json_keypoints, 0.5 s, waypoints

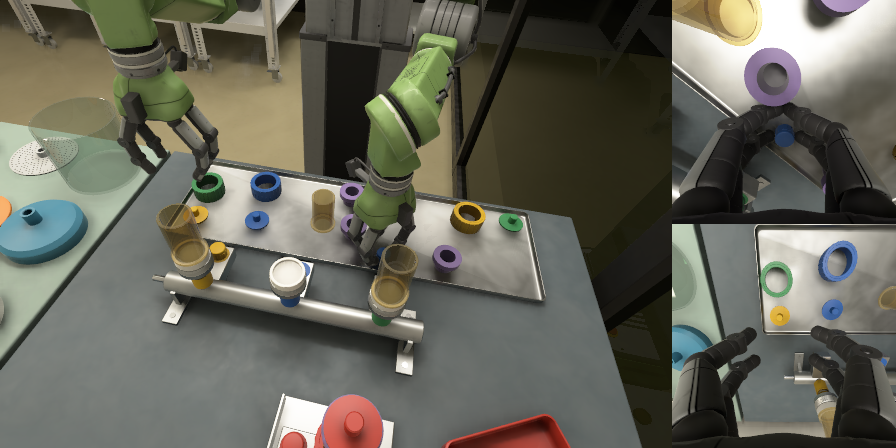R 459 -198 147, 0 0 -100, -2 100 0, 60, tips 19 -38 147, 18 38 147, -18 38 147, -18 -38 147. L 458 128 20, 0 1 -100, -71 70 0, 0, tips 19 6 147, 18 -8 147, -18 -19 147, -18 21 147. Base. Camera 846 106 518, -64 -9 -76, -18 98 4
{"right": {"points": [459.4, -197.7, 266.5, 459.8, -237.9, 146.6, 458.2, -157.8, 146.5], "thumb": [18.5, -38.0, 146.7], "index": [18.4, 38.1, 147.0], "middle": [-18.4, 38.1, 146.9], "ring": [-18.4, -37.8, 147.2]}, "left": {"points": [458.1, 127.0, 140.4, 451.3, 135.0, 20.4, 465.5, 120.9, 20.3], "thumb": [18.5, 5.7, 146.9], "index": [18.4, -8.4, 147.1], "middle": [-18.4, -18.7, 147.0], "ring": [-18.4, 21.2, 146.6]}, "base": [0.0, 0.0, 0.000]}

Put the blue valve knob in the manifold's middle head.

{"right": {"points": [459.5, -197.8, 266.5, 459.8, -237.6, 146.5, 458.2, -158.0, 146.5], "thumb": [18.5, -37.7, 146.7], "index": [18.4, 37.8, 147.0], "middle": [-18.4, 38.2, 146.8], "ring": [-18.4, -38.1, 147.2]}, "left": {"points": [458.0, 127.0, 157.3, 451.1, 135.0, 37.3, 465.4, 121.0, 37.3], "thumb": [18.5, 1.4, 145.6], "index": [18.4, -1.6, 144.4], "middle": [-18.4, -12.5, 146.0], "ring": [-18.4, 16.0, 146.0]}, "base": [0.2, -0.4, 0.000]}
